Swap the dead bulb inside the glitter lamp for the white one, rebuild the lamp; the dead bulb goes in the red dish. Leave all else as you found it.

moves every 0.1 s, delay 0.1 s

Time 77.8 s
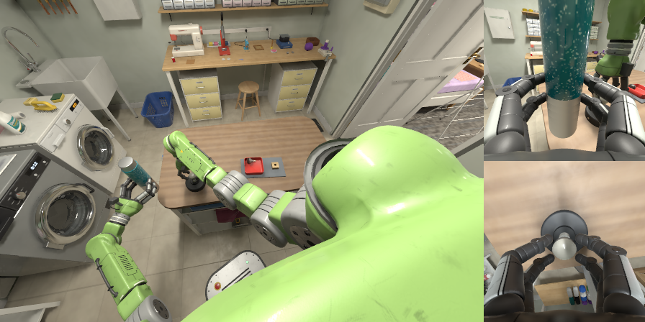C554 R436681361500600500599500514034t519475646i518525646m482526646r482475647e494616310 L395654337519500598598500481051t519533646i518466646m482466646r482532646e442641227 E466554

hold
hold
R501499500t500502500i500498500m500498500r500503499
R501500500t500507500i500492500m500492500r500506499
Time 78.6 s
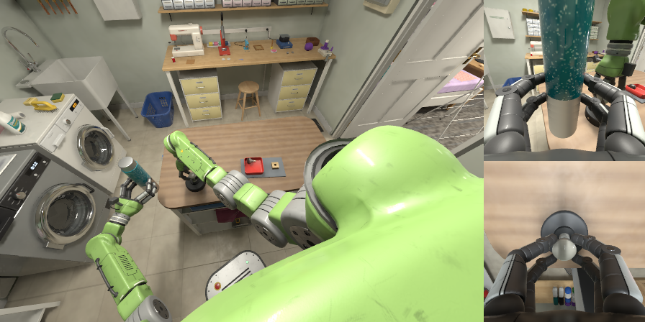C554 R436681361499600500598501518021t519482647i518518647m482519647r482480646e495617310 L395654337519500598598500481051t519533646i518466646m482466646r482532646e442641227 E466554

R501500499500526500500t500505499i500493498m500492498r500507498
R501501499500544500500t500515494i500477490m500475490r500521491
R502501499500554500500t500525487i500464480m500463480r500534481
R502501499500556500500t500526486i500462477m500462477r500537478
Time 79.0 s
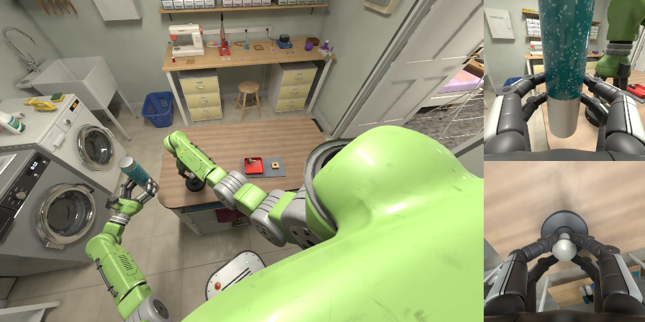C554 R436682362500600500593500464015t519485646i518515646m482516646r482484646e494618310 L395654337519500598598500481051t519533646i518466646m482466646r482532646e442641227 E466554

R501501499500556500500t499524487i500465479m500465479r500535479
R501501499500556500500i500466480m500466480r500535480
R501501499500556500500i500466480m500465479
R501501499500556500500t498523488i500465479m500464479
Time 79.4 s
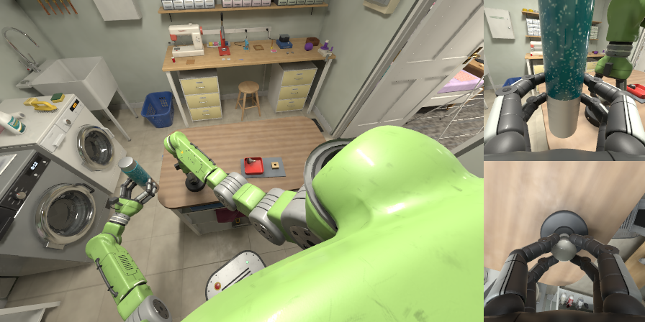C554 R436682362500600500538500407012t520486645i518515645m482515645r482484645e494620310 L395654338519500598598500481051t519533646i518466646m482466646r482532646e442641227 E466554

R501501500500556500500
R501501500500556500500
R501501500500556501500
R501501500500556501500
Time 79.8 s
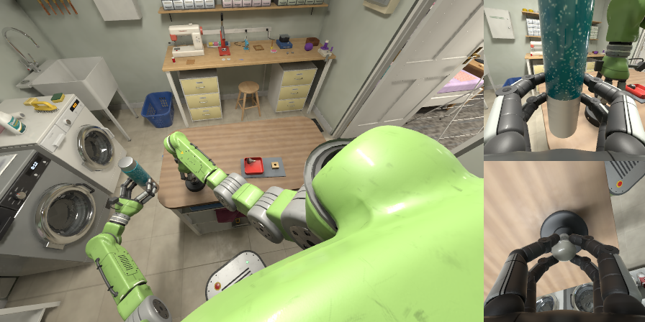C554 R436682362500600500459500409012t520486645i518514645m482515645r482484645e494621310 L395654338519500598598500481051t519533646i518466646m482466646r482532646e442641227 E466554

R501501500499556500500
R501501500499556500500
R502501500500556500500
R502501500500556500500
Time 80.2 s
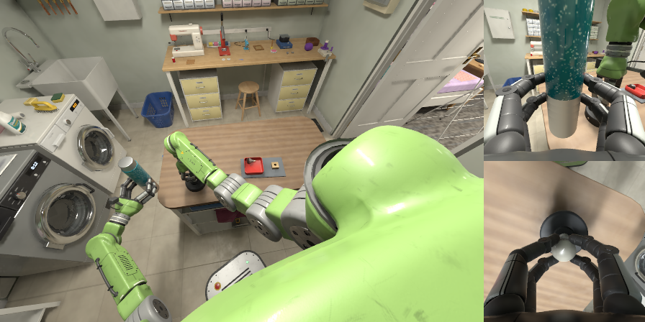C554 R436682362500600500406500467012t520486645i518514645m482515645r482484645e494622310 L395654338519500598598500481051t519533646i518466646m482466646r482532646e442641227 E466554

R502501500500556500500
R502501500500554500500
R502501499500548500500
R502501499500541500500
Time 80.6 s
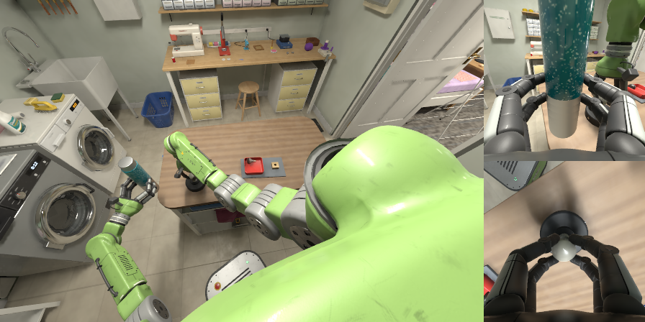C554 R436682362500600500409500542012t520486645i518514645m482515645r482484645e494623310 L395654338519500598598500481051t519533646i518466646m482466646r482532646e442641227 E466554

R502501499500533501500
R502500499500526501500
R502500499499518500500
R502500499499513500500
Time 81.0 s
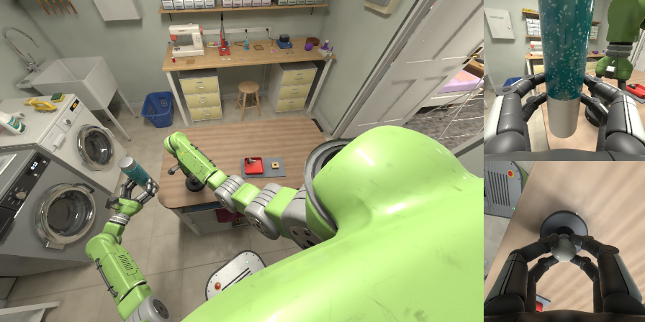C554 R436682362500600500432500573012t520486645i518514645m482515645r482484645e494624310 L395654338519500598598500481051t519533646i518466646m482466646r482532646e442641227 E466554

R502500499500507500500
hold
hold
R502498499i500466480m500465479
R502496499t499511494i500479489m500478488r500522489
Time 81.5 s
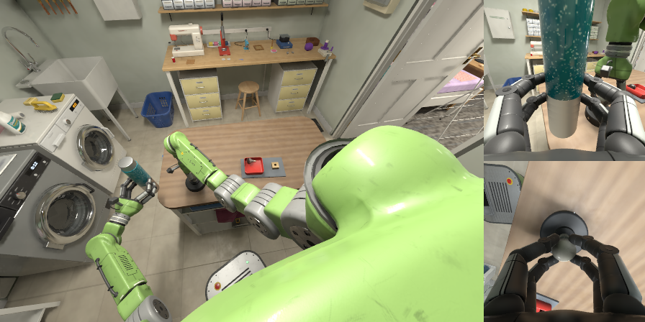C554 R436682362500600500436500577012t520486645i518514645m482515645r482484645e494624310 L395654337519500598598500481051t519533646i518466646m482466646r482532646e442641227 E466554

Rt499487501i500508500m500506500r500494500
R502494499500501501500t499470502i500529502m500528501r500473502
R502486499500503501500t499468501i500533501m500532501r500469501
R502478499500505500500i500528500m500527500r500472500 L503497499
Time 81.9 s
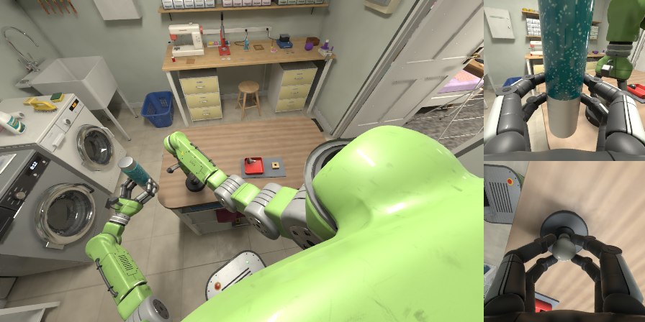C554 R437681361500600500437500578047t519467647i518529647m482529647r482471647e495624309 L395654337519500598598500481051t519533646i518466646m482466646r482532646e442641226 E466554

R503470501500508500500t500493499i500511499m500511499r500489499 L510498504500501500500
R506466504500510500500t500499500i500502500m500502500 L518499510500503500500
R518473514500509500500r500501500 L529499515500506500500
R531484523500508499500 L536498519500507501500
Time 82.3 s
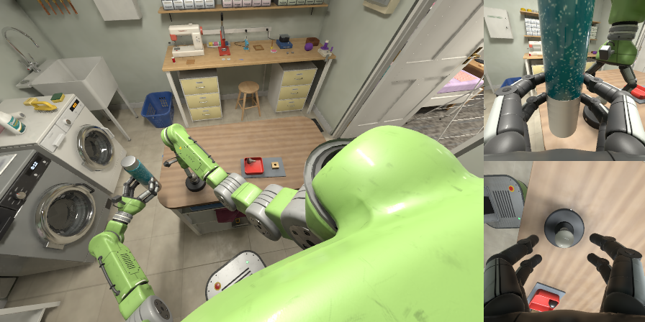C554 R438669363499600500446499584078t519453646i518547646m482547646r482453646e495621312 L400654340522500598598499478051t519533646i518466646m482466646r482532646e443641228 E466554

R539492528500507499500 L541498522500508501500
R541494529500506500500 L542497522501508500500
R541496530500506500500 L542498521500508500500
R539496530500506500500 L541498521500508500500
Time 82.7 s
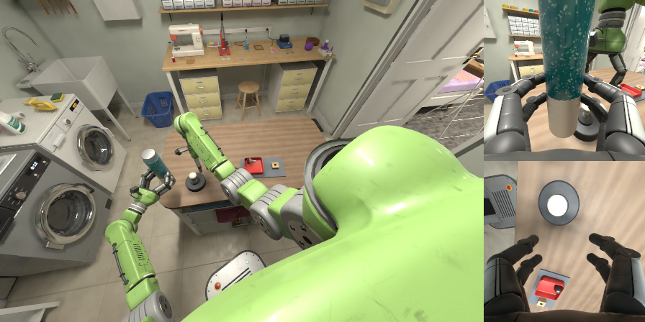C554 R453666375499600500455499589077t519453646i518546647m482546647r482453646e502621316 L417654349533500595595500467051t519533646i518466646m482466646r482532646e444641230 E466554

R537497528500506500500 L539498521500508500500
R534497525500505499500 L536498519500507500500
R527497519500504499500 L528498514500505500500
R519497512 L518498508501504500500
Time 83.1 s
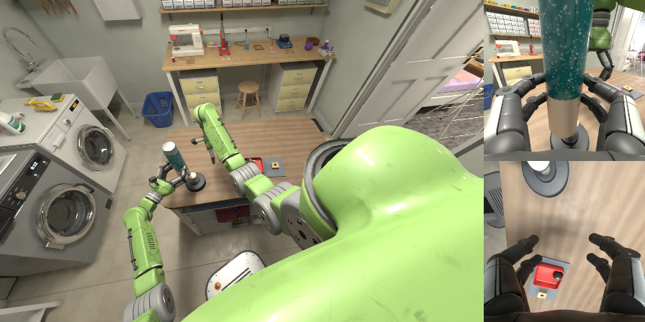C554 R468665386500600500462500593077t519453646i518546647m482546647r482453646e507620322 L433654358542501591591500458051t519533646i518466646m482466646r482532646e444640235 E466554

R509498505501501500500 L510497504
R503498500 L505497501500501500500
L502498499
hold
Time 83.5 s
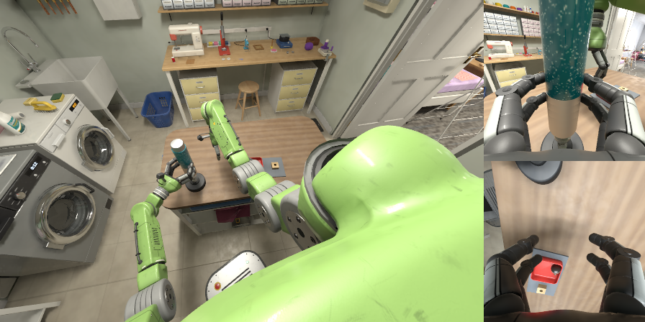C554 R471665389499600500464500593077t519453646i518546647m482546647r482453646e508619323 L436654360545500589589500455051t519533646i518466646m482466646r482532646e444640236 E466554

hold
hold
hold
hold
R500499498 L500498498
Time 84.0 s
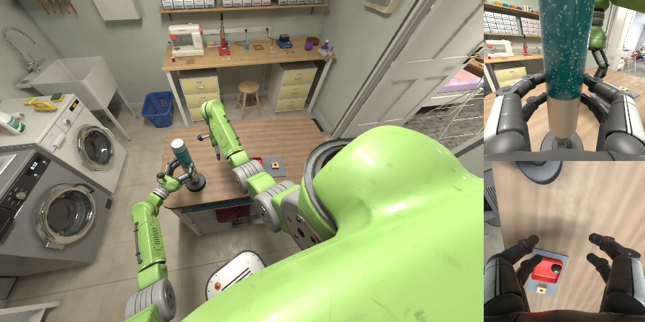C554 R471665389500600500464500593077t519453646i518546647m482546647r482453646e508619323 L436654360545500589589500455051t519533646i518466646m482466646r482532646e444640236 E466554

hold
Lt499473491i501540485m501541484r501460483
R500498498 L500498498
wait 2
L500499499
L500507499
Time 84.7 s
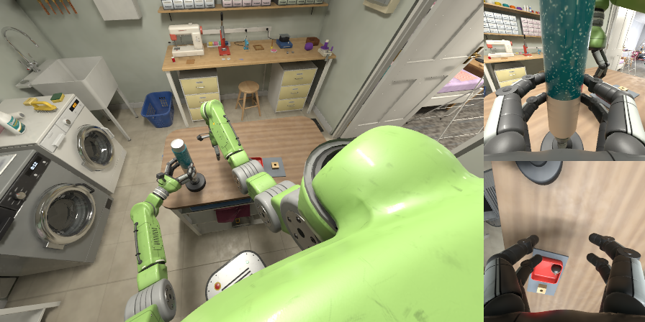C554 R471664389500600500464500593077t519453646i518546647m482546647r482453646e508619323 L436654360545500589589500455051t518533646i518466646m482466646r482532646e444640236 E466554

L500518499
L500528498
L500531498
L500527499
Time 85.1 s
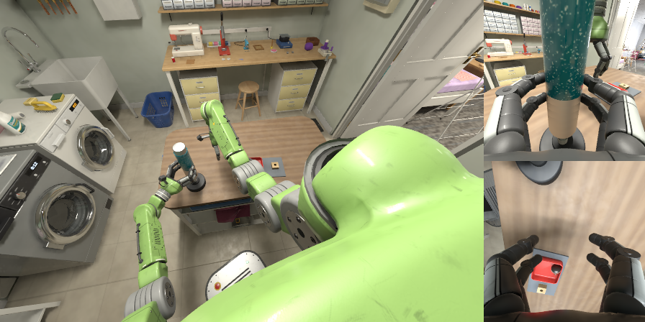C554 R471664389500600500464500593077t519453646i518546647m482546647r482453646e508619323 L436663360545500589589500455051t518533646i518466646m482466646r482532646e442640239 E466554

L500519499
L501510498
L501505498
hold
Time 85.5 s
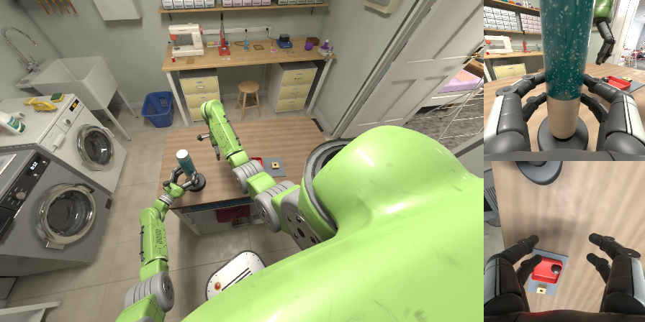C554 R471665389500600500464500593077t519453646i518546647m482546647r482453646e508619322 L436671360545500589589500455051t518533646i518466646m482466646r482532646e441640241 E466554

hold
hold
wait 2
L501500499
L501502498
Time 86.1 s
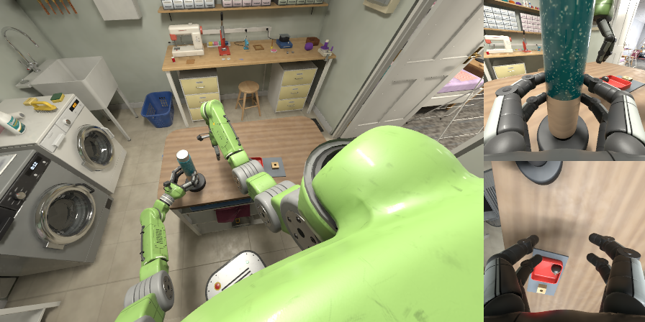C554 R471664389500600500464500593077t519453646i518546647m482546647r482453646e508619323 L436672360545500589589500455051t518533646i518466646m482466646r482532646e441640241 E466554

L501503498
L501503499
L501503499
L500504499
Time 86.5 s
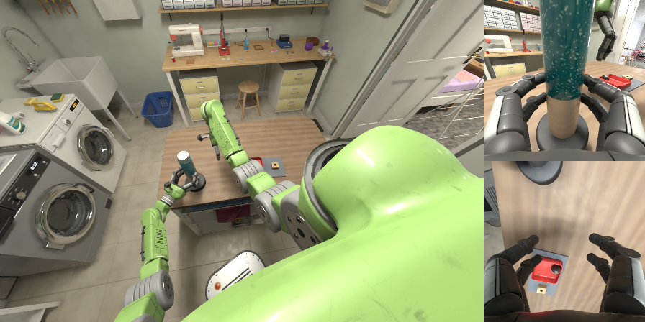C554 R471664389500600500464500593077t519453646i518546647m482546647r482453646e508619323 L436674360545500589589500455051t518533646i518466646m482466646r482532646e441640242 E466554

L500504499
L500502499
hold
hold
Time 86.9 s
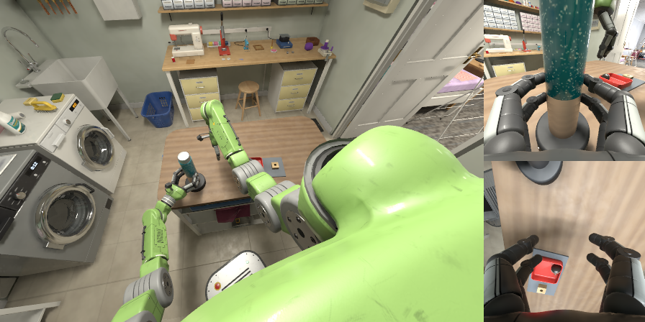C554 R471664389500600500464500593077t519453646i518546647m482546647r482453646e508619323 L436675360545500589589500455051t518533646i518466646m482466646r482532646e440640243 E466554

hold
Lt500479494i500531490m500532490r500468489
Lt500493499i500511498m500511498r500489498
Lt500501500i500500501m500499500r500500501
Lt500501500i500499500m500499500r500501500
Lt500502500i500499500m500499500r500501500
L501499499t500502500i500499500m500499500r500502500
Lt500505500i500495500m500495500r500506500
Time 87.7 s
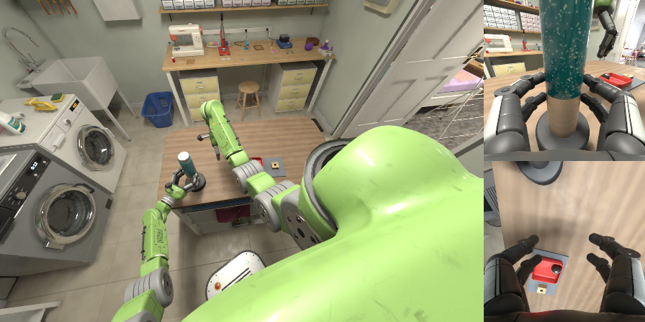C554 R471664389500600500464500593077t519453646i518546647m482546647r482453646e508619323 L436676360545500589589500455057t518536646i518463646m482463646r482535646e440640243 E466554

L500499497t500511500i500488500m500488500r500512500
L496498491t500515500i500484500m500484500r500516500
L492498483t500515500i500485500m500485500r500516500
L488497475m500491500
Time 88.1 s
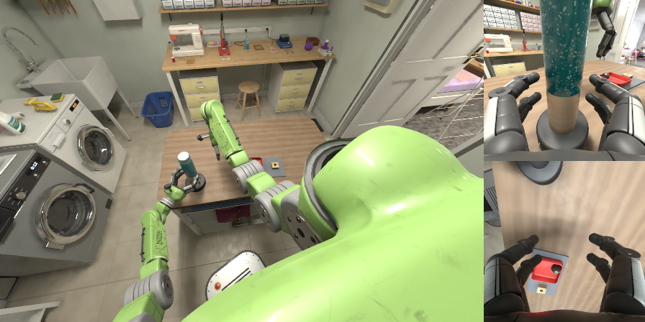C554 R471664389500600500464500593077t519453646i518546647m482546647r482453646e508619323 L435675357545501589589500455087t518551646i518448647m482448647r482550647e441640240 E466554

L486496469
L483495464m500499500
L481494460
L481494460
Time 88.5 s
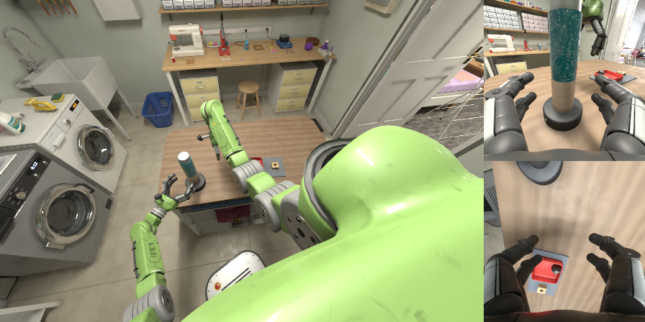C554 R471664389500600500464500593077t519453646i518546647m482546647r482453646e508619323 L428674343545501590590500455095t518555646i518444647m482444647r482556647e443643230 E466554

L482494464
L486495472
L490496481
L496498490
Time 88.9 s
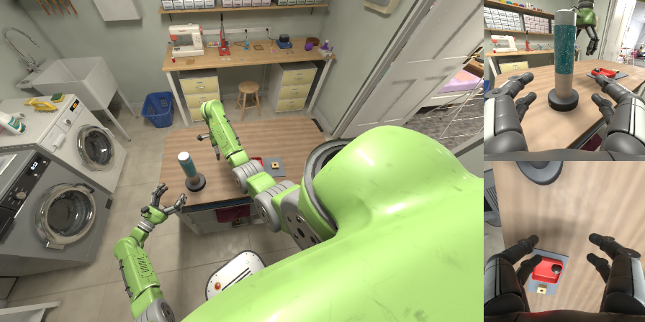C554 R471664389500600500464500593077t519453646i518546647m482546647r482453646e508619323 L421672331545501590590500455095t518555646i518444647m482444647r482556647e446643225 E466554

L499499497
hold
hold
hold
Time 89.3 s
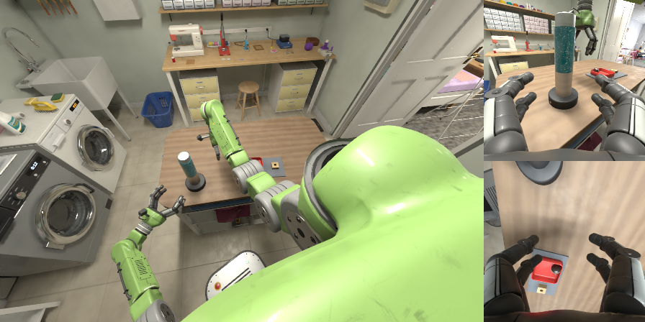C554 R471664389500600500464500593077t519453646i518546647m482546647r482453646e508619323 L421672330545500589589500455095t518555646i518444647m482444647r482556647e446643225 E466554

hold
hold
hold
hold
